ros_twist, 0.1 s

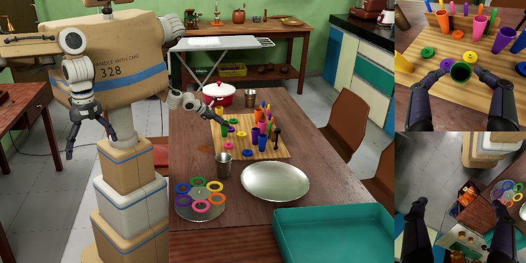R 309 -269 361, 0 0 -100, 0 100 0, 126, tips 0 -74 146, 0 74 147. L 110 512 90, 29 73 -61, 93 -38 -1, 54, tips 0 36 146, 0 -35 147. Base. Camera 1178 -628 882, -65 59 -48, 68 74 -2

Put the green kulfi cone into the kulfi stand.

right_twist: {linear: {x: 0.000, y: 0.000, z: 0.000}, angular: {x: 0.00, y: 0.00, z: 0.00}}
right_gripper: {position: 0.126}
right_thumb: {thumb_x: 0.000, thumb_y: 0.000, thumb_z: 0.000}
right_index: {index_x: 0.000, index_y: 0.000, index_z: 0.000}
left_twist: {linear: {x: -0.006, y: 0.006, z: -0.009}, angular: {x: 0.00, y: 0.00, z: 0.00}}
left_gripper: {position: 0.043}
left_thumb: {thumb_x: 0.000, thumb_y: 0.000, thumb_z: 0.000}
left_index: {index_x: 0.000, index_y: 0.000, index_z: 0.000}
cmd_vel: {linear: {x: 0.000, y: 0.000}, angular: {z: 0.00}}
